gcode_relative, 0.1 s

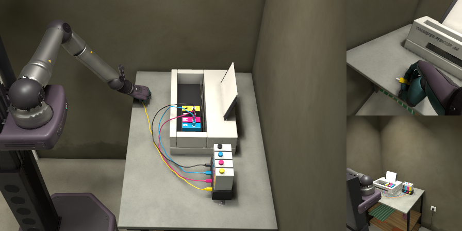R 415 456 -4, -3 29 -96, 99 12 0, 1, tips 18 34 106, 18 57 108, 6 44 67, -9 40 59, -21 39 54. Base. Camera 563 -1030 1448, 1 69 -73, 100 -1 0

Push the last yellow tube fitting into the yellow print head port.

G91 G1 X0.3 Y-0.2 Z0.2 A0.0 B0.0 C0.0 S0.0
M100 (thumb) 0.4 4.3 -2.9
M100 (index) 0.9 -4.5 -3.0
M100 (ring) 0.1 0.9 -1.0
